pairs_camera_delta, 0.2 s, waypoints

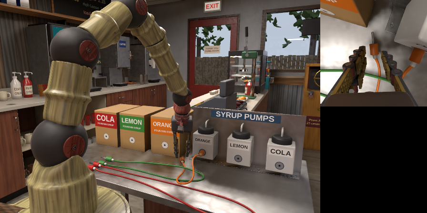R 101 210 1101, 4 91 41, 99 1 -12, 33. Base. Camera 1264, -1 -98 -18

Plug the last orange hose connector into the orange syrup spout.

position x=+1 y=+3 z=+1 rotation rx=+0.8 ry=-1.0 rz=-0.1 | base forward=+0 left=+0 turn_left=+0.0
